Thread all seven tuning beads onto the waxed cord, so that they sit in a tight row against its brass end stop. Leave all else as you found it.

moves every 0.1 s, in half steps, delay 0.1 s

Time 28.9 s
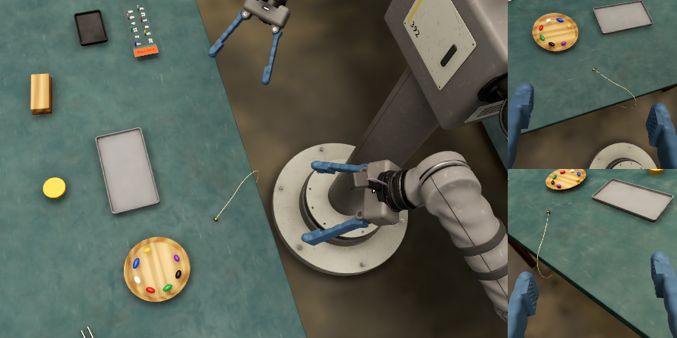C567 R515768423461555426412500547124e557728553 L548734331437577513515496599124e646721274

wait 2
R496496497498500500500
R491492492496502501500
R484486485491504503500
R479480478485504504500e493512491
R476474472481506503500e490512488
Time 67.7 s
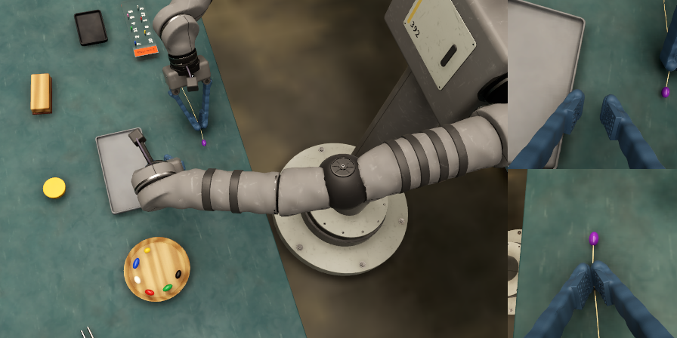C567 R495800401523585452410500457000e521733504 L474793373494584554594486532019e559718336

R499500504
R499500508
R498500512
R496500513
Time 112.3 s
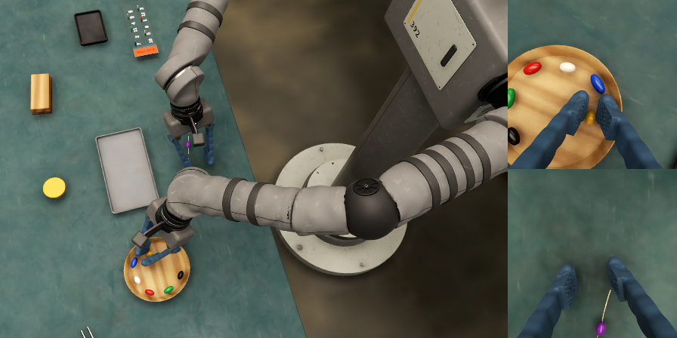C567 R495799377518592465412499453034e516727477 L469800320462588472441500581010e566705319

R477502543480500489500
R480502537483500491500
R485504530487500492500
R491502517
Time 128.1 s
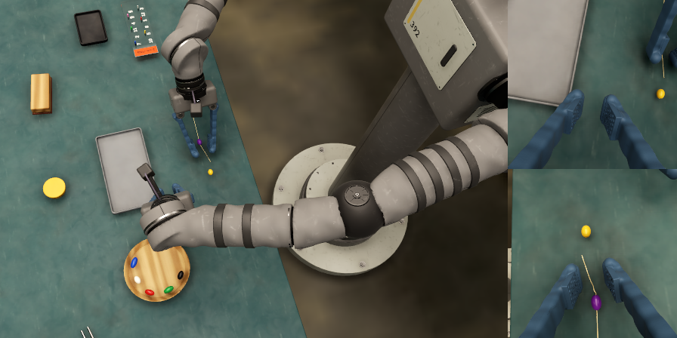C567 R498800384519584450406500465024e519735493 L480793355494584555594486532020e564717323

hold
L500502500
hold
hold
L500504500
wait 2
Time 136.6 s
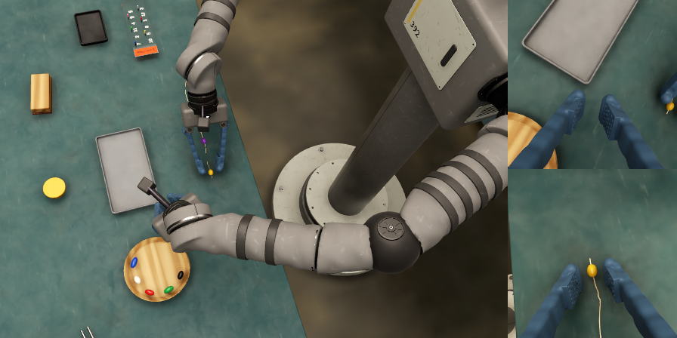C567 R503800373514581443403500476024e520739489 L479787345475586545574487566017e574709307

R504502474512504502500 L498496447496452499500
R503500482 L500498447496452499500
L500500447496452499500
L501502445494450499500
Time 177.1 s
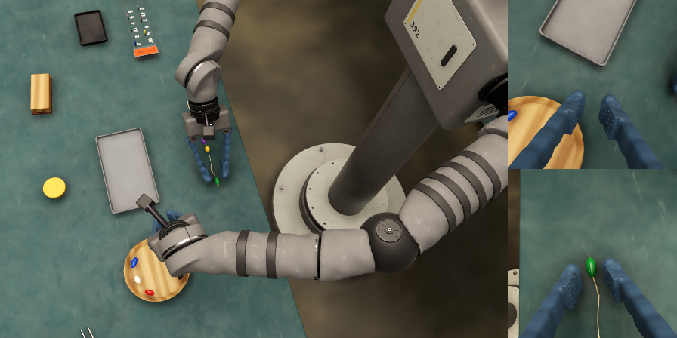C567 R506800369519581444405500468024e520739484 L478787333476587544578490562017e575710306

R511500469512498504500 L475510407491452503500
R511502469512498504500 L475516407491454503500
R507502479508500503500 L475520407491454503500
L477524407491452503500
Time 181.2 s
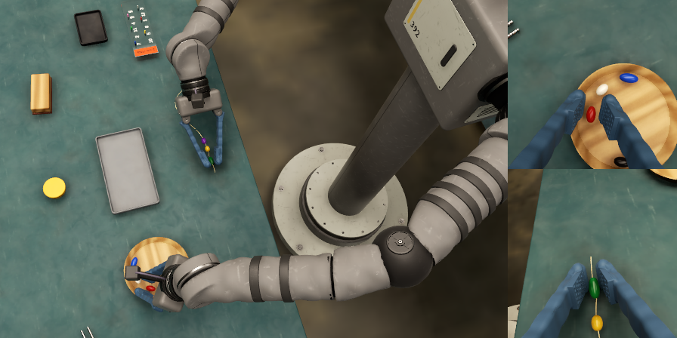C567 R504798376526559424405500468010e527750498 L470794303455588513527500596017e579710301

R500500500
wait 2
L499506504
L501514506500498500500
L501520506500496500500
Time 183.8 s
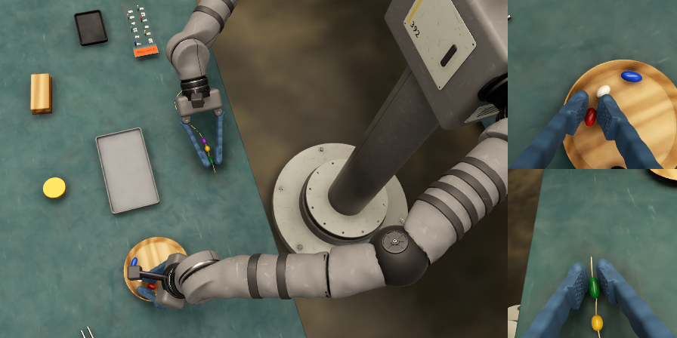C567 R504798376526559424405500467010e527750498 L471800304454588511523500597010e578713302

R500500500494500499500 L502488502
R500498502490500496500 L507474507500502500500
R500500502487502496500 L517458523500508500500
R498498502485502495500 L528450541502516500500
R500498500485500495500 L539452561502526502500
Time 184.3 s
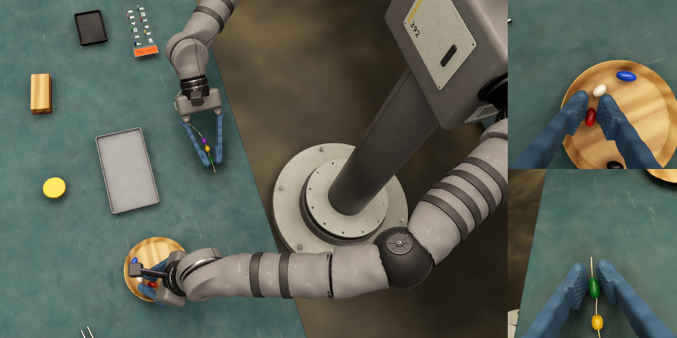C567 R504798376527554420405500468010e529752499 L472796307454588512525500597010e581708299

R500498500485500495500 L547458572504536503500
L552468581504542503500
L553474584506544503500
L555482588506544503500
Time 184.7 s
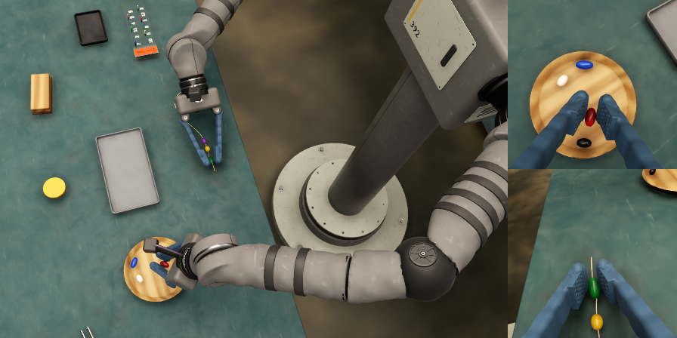C567 R504798376528548417405500468010e531755499 L480789318456587521543500590010e587703294

L557488588506544503500
L557494588506544503500
L557498588506544503500
L557502588506544503500
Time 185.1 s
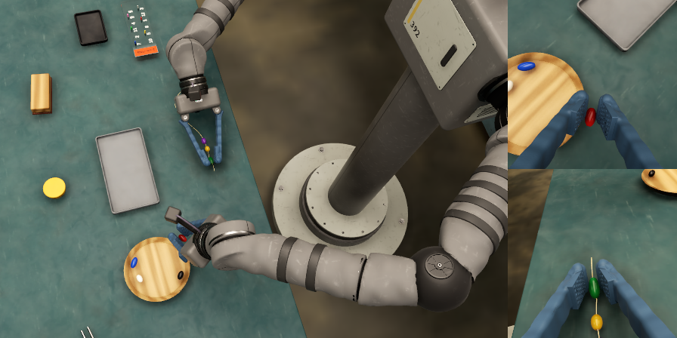C567 R504798376528547416405500468010e531755499 L489787333461586534564499576010e591704291

L557506588506546503500
L555510588506546503500e500510500
L553516588505544505500
L553524588504544503500
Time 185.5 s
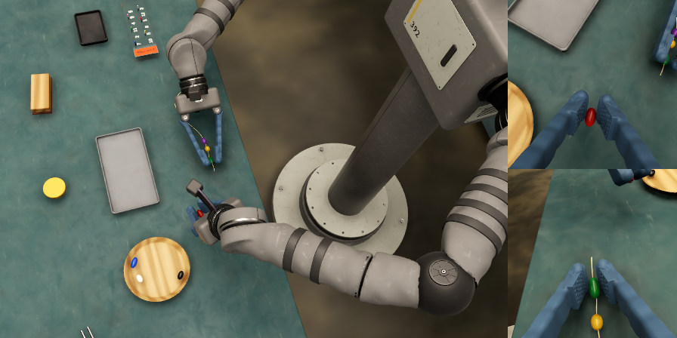C567 R504798376528547416405500468010e531755499 L498788348470584545582499557010e592706290

L549532583504542503500
L541540573504536503500
L529544557504526503500
L518542539
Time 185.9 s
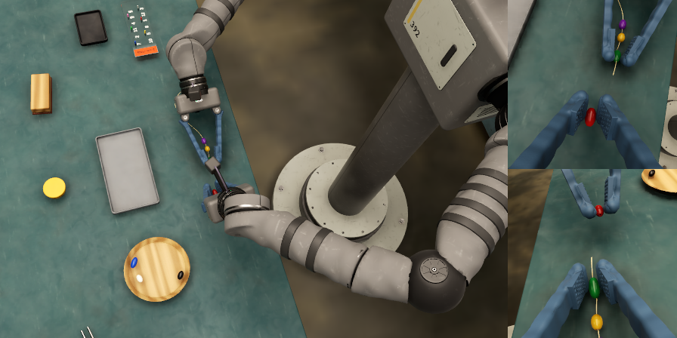C567 R504798376528547416405500468010e531755499 L506793361479582553593500537010e589710292

L508534524502508500500
L504526513
L501520504
L500516500
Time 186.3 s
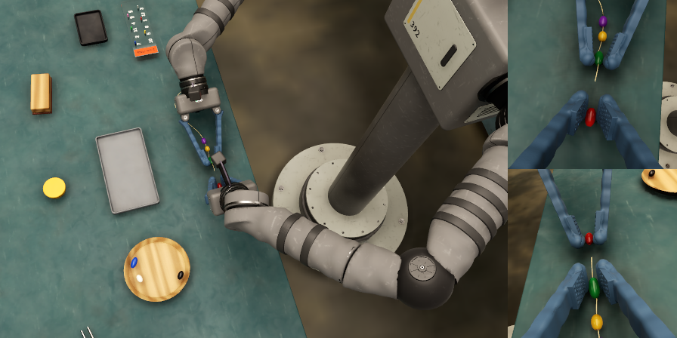C567 R504798376528547416405500468010e531755499 L508799365482582554595500532010e588714294

L500512500500500500509
hold
L500502500
hold
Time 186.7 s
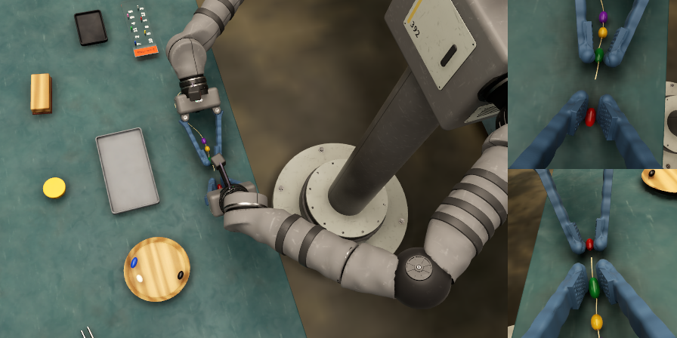C567 R504798376528547416405500468010e531755499 L508801365482582555595500532011e588715294

hold
hold
hold
hold
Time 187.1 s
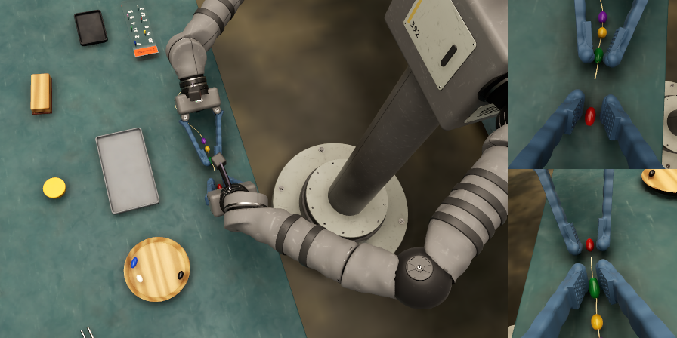C567 R504798376528547416405500468010e531755499 L508800365482582555595500532019e588715294

hold
L498500500
L498498500
hold
hold
L500498500
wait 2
L499494504502500500500
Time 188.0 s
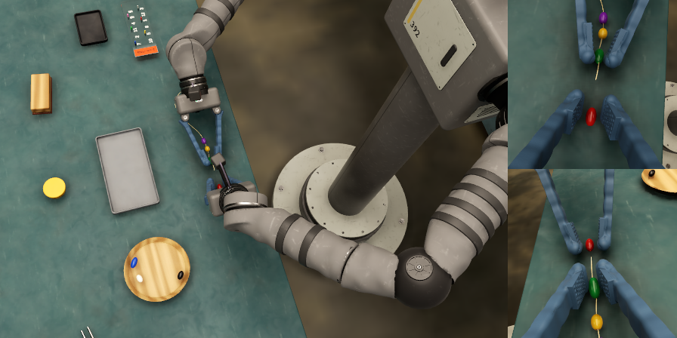C567 R504798376528547416405500468010e531755499 L507800365482582554595500532019e588714294

L497490508506500503500
L493490515512502504500
L493496521515504505500
L490500525517504505500
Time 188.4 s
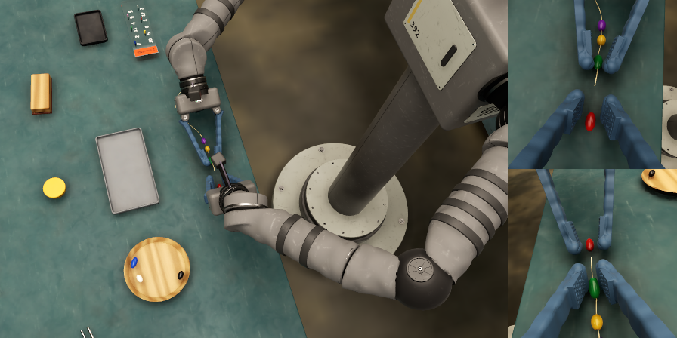C567 R504798376528547416405500468010e531755499 L507799367481579559595500531019e588717294

L490502527517504505500
L492504523513502504500
L493504517510502504500
L496504512506500503500
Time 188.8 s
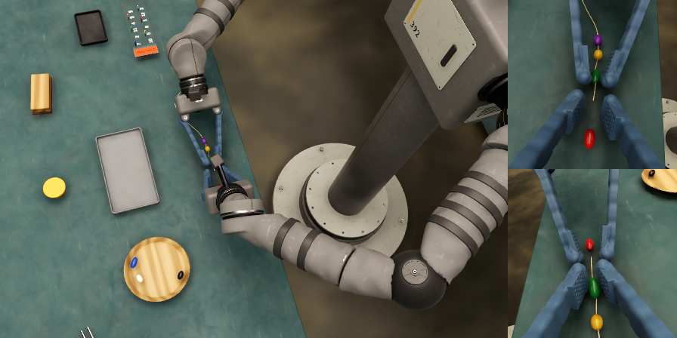C567 R504798376528547416405500468010e531755499 L505799371481574565596499529019e588721295

L497502506504500503500
hold
L500500500502500500480
L500500500500500500500
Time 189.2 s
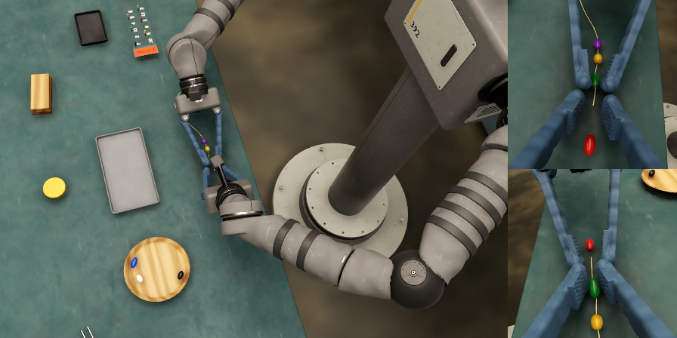C567 R504798376528547416405500468010e531755499 L505800372480572566596500529019e589723295

hold
hold
hold
hold
hold
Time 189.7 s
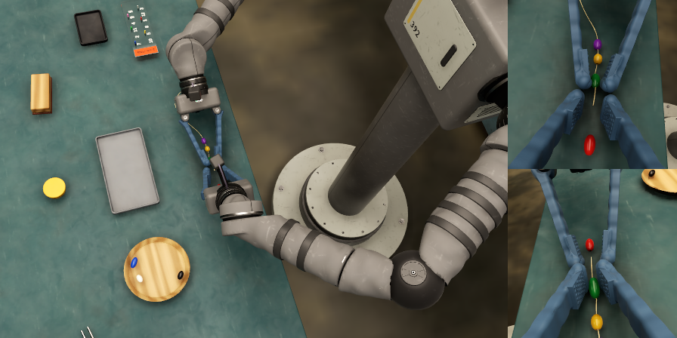C567 R504798376528547416405500468010e531755499 L505800372480572566596500529019e589723295

hold
hold
hold
hold
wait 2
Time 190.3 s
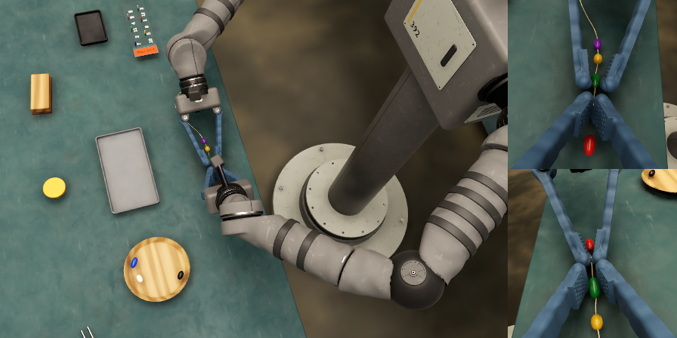C567 R504798376528547416405500468010e531755499 L505800372480572566596500529000e589723295

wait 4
R500502502 L500498498
R499502504 L503498494502498500500
R499502508 L503496492
R499502508500502500500 L504498490502498500500
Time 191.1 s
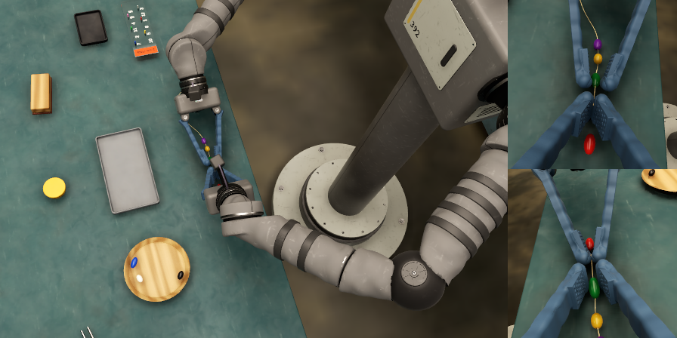C567 R504798377528547416405500468010e531755500 L505799372479572567595500530000e589723295

R499504508 L503498492502498500500
R497504508 L503498492502498500500
R497504508 L503498492504498501500
R497504508500502500500 L503496492
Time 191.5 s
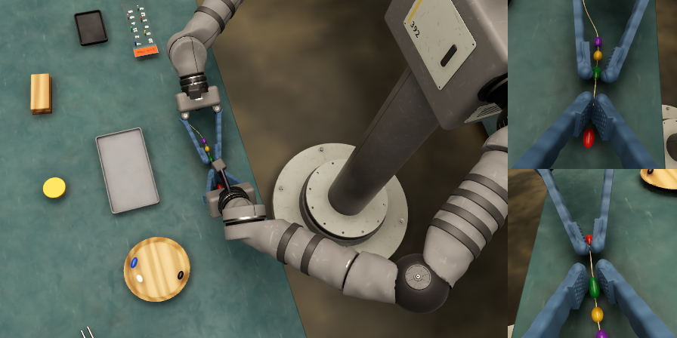C567 R503799378527547416405499469010e532755501 L506799370478571567595500531000e590723293

R499504508 L506498491504498503500
R499502508500502500512 L506498491
R497502506 L503500492502498500500
hold
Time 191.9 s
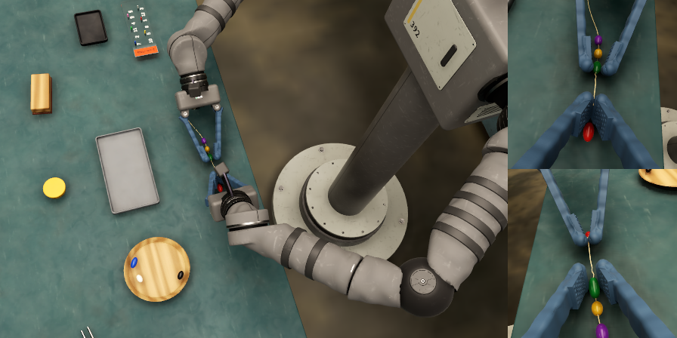C567 R503799379526547416405500470010e532755502 L507798368477569568595500532000e593724292

hold
hold
hold
hold
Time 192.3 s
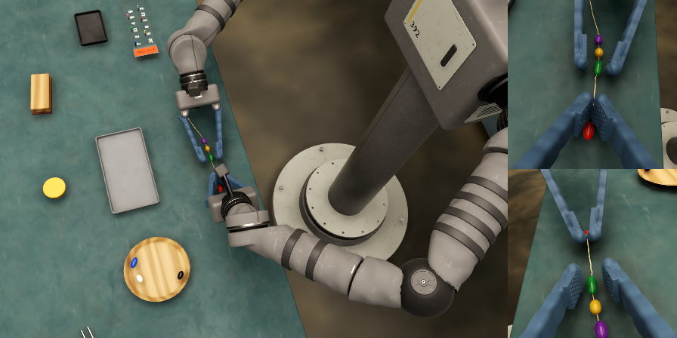C567 R503799379526547416405500470022e532755502 L507798368477569568595500532000e593724292

hold
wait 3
R503500494502500500500
R504502490504498501500
R506502487506498501500
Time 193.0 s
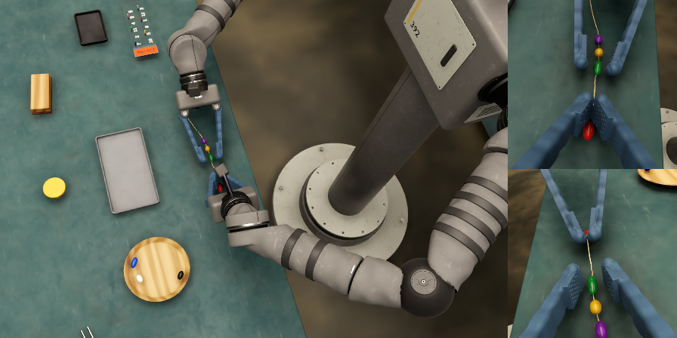C567 R503799379526548416405500470022e532755502 L506798368477569568595500532000e593724292

R505504485506498501500
R507504485506498501500
R507504483506498503500
R507504483506498503500 L500500500
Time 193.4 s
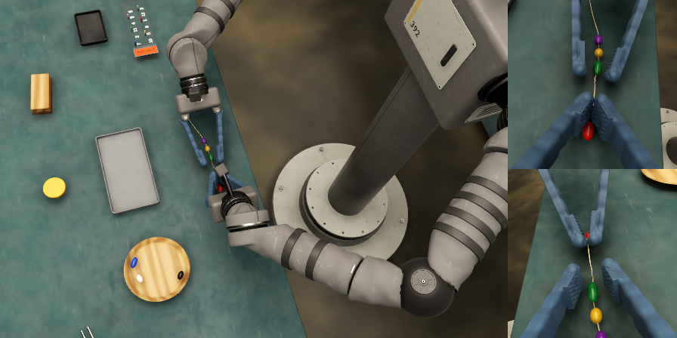C567 R504799377527551419405500468022e530754500 L506798369477569568595500532000e593724292

R507504481506498503478
hold
hold
hold
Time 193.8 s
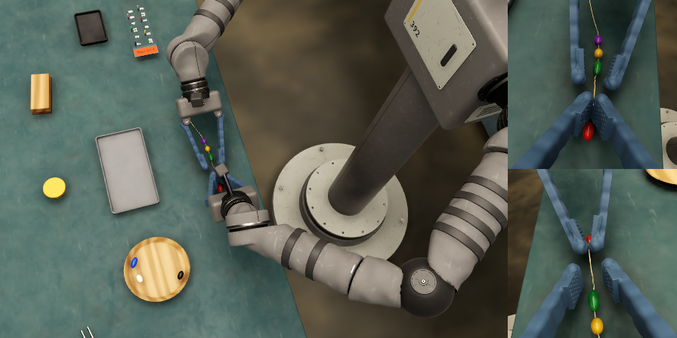C567 R505800375528554420406500467006e529753498 L507798368477569568595500532000e593724292

hold
R500502500
L500500500
hold
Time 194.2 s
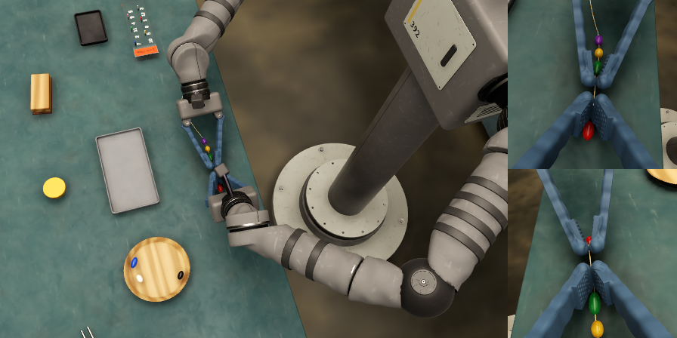C567 R505800374527554420405500467000e529753497 L507798369477569568595500532000e593724292

hold
hold
L500500500500500500512
hold
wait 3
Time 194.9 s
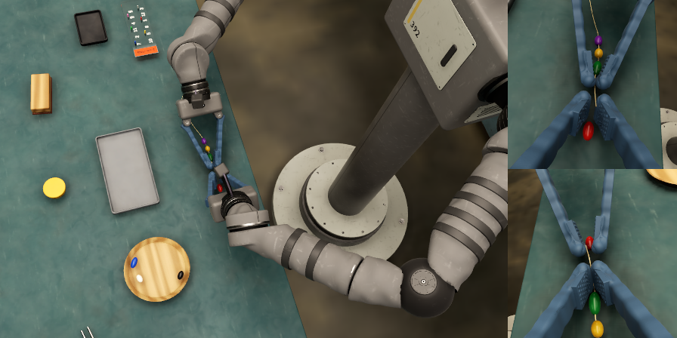C567 R505800374527554420405500468000e529753497 L507798369477569568595500532012e593724292

hold
hold
hold
hold
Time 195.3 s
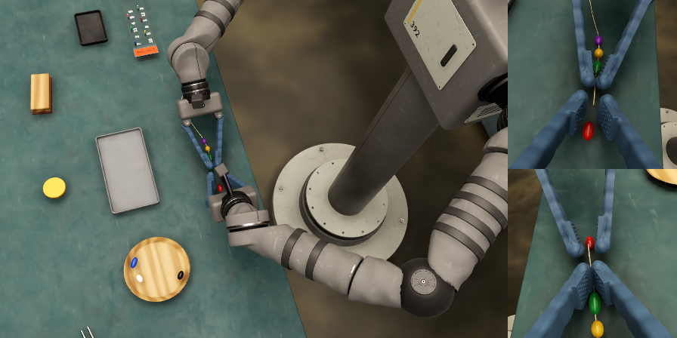C567 R505800374527554420405499468000e529753497 L507798369477569568595500532012e593724292

hold
L500498500
L501492496
L502482490500500500508
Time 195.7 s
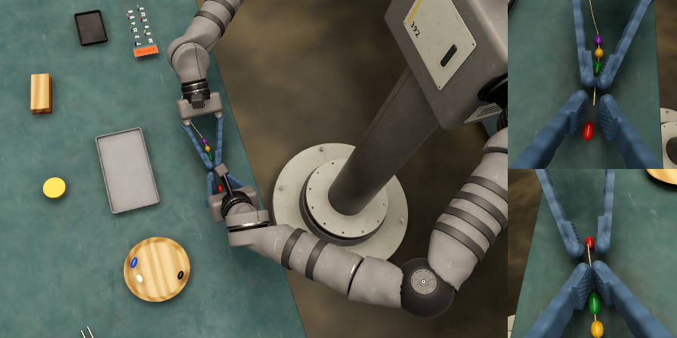C567 R505800374527554420405500468000e529753497 L507798369477569568595500532012e593724292

R500502498508500501500 L498472488
R500502498517500505500 L491464482
R503504496531500509500 L471464467497500495500
R503504496539500512500 L450468447491500491500
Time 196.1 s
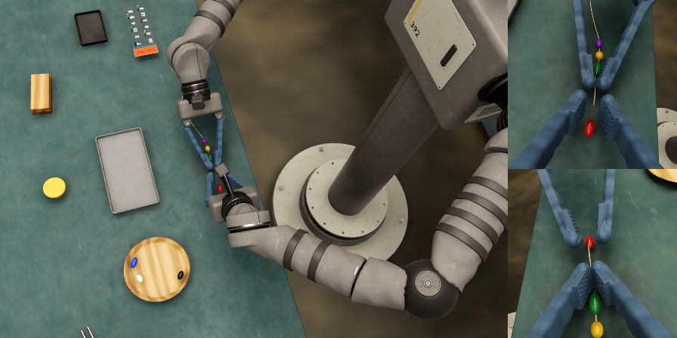C567 R505800374526558423405500468000e527750496 L506794366477569568595500532020e593721291

R503504496544502515500e462442461 L434482433486502486500
R503504496544502515500 L427494425481502481500
R502502498538502514500 L428506421478502476500
R500500498529502511500 L429512424478502476500
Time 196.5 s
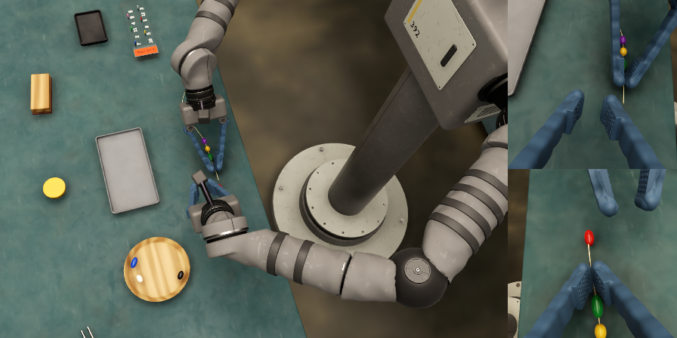C567 R505801374521575438405500468000e522742492 L497791357483575564595495532020e586717296

R500498500517500507500 L441512438481500481500
L457510454486500486500
L476506474
L488504488
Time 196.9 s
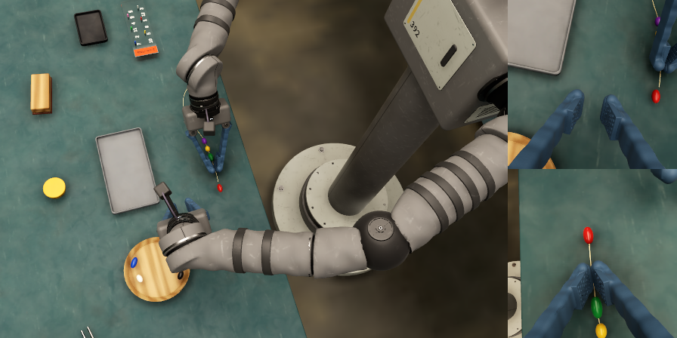C567 R505801374517584448405500468000e519737487 L486793345493583556594486532020e570716313

L496502497496500499500
hold
hold
hold
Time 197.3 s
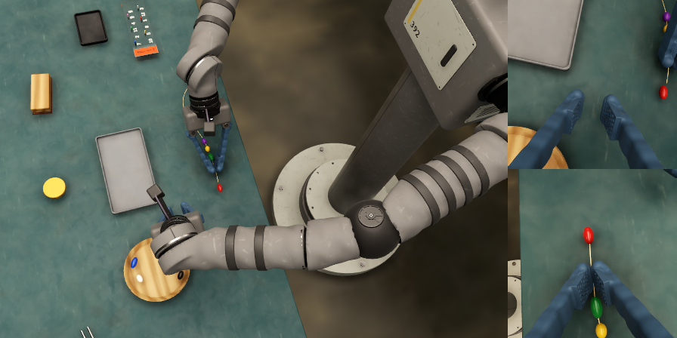C567 R505801374517584448405500468000e519737487 L485793345494584554594486532020e570716314

hold
hold
hold
hold
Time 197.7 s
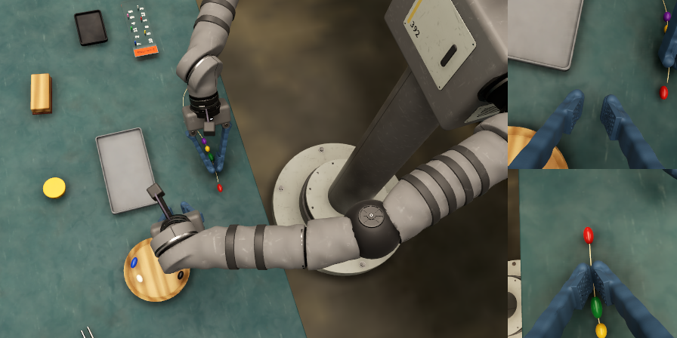C567 R505801374517584448405500468000e519737487 L485793345494584554594486532020e570716314

hold
hold
hold
hold
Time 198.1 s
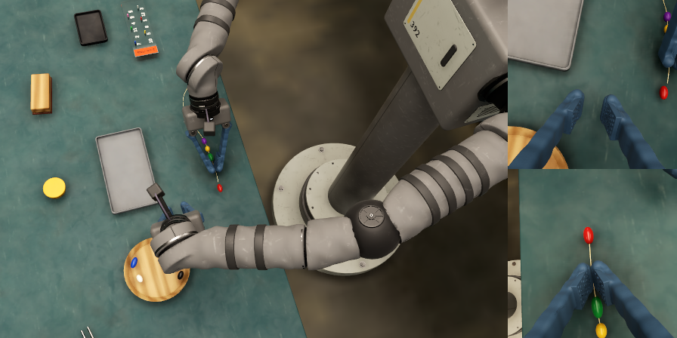C567 R505801374517584448405500468000e519737487 L485793345494584554594486532020e570716314

hold
hold
hold
hold
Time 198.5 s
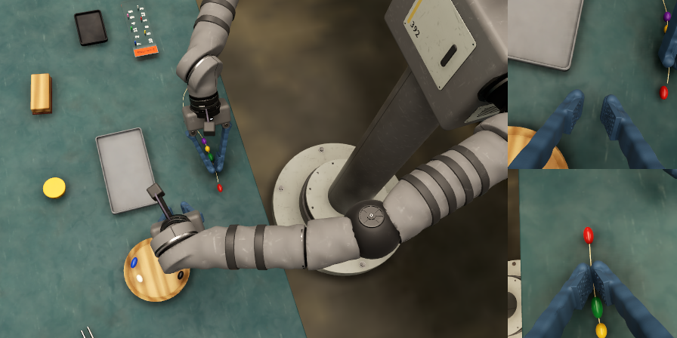C567 R505801374517584448405500468000e519737487 L485793345494584554594486532020e570716314

hold
hold
hold
hold
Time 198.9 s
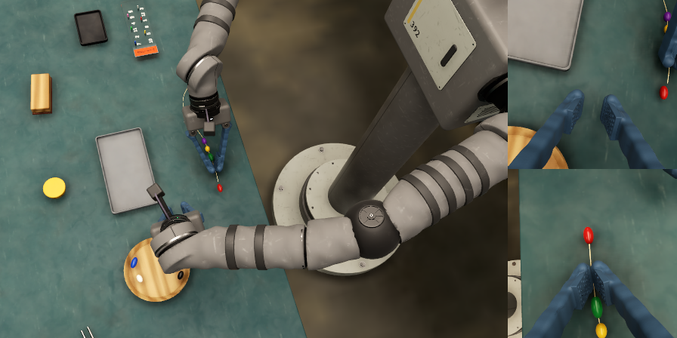C567 R505801374517584448405500468000e519737487 L485793345494584554594486532020e570716314

hold
hold
hold
hold
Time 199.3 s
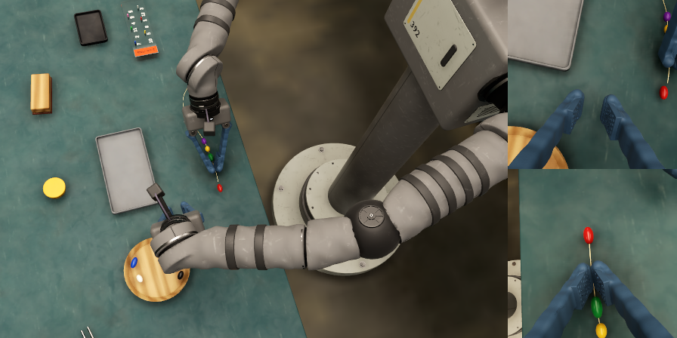C567 R505801374517584448405500468000e519737487 L485793345494584554594486532020e570716314

hold
hold
hold
hold
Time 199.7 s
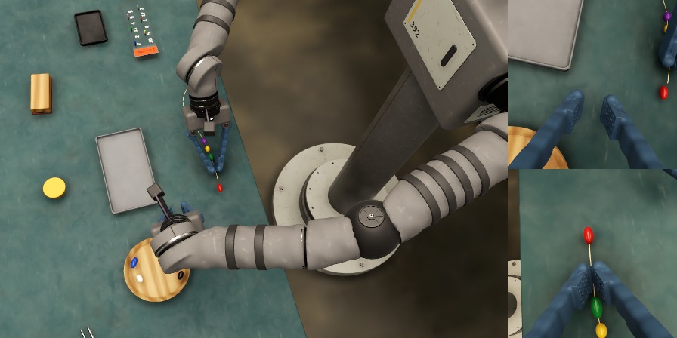C567 R505801374517584448405500468000e519737487 L485793345494584554594486532020e570716314

hold
hold
hold
hold
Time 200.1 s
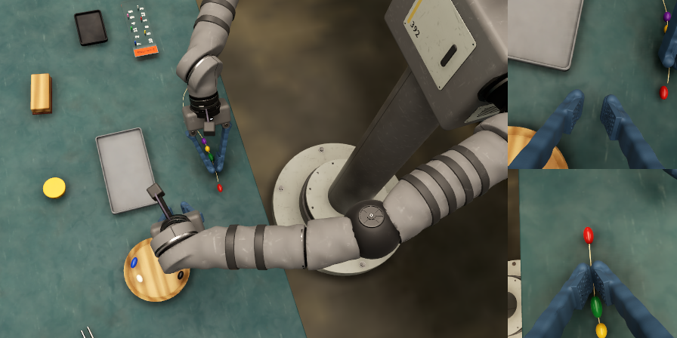C567 R505801374517584448405500468000e519737487 L485793345494584554594486532020e570716314

hold
hold
hold
hold
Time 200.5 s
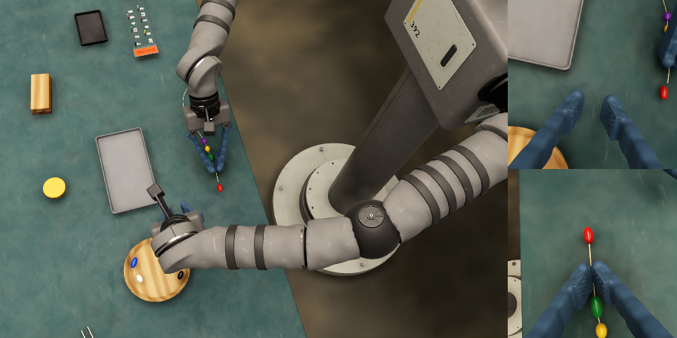C567 R505801374517584448405500468000e519737487 L485793345494584554594486532020e570716314

hold
hold
hold
hold
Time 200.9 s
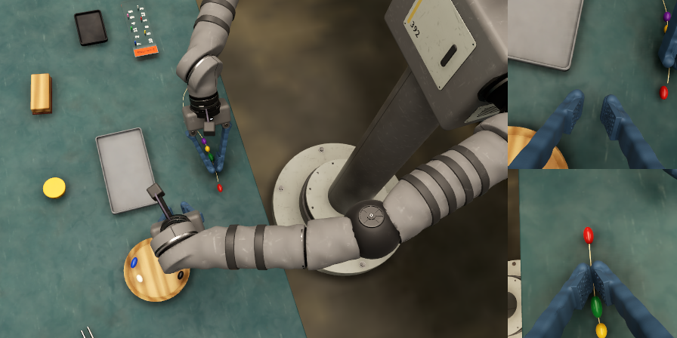C567 R505801374517584448405500468000e519737487 L485793345494584554594486532020e570716314

hold
hold
hold
hold
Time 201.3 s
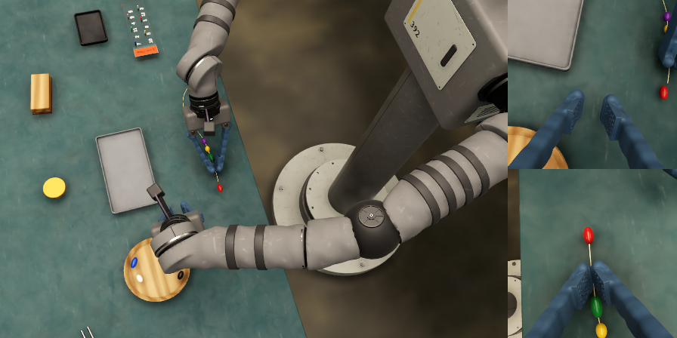C567 R505801374517584448405500468000e519737487 L485793345494584554594486532020e570716314

R500500500504500501500
R500502500508500501500
R500502498512500504500
R500502500515500507500
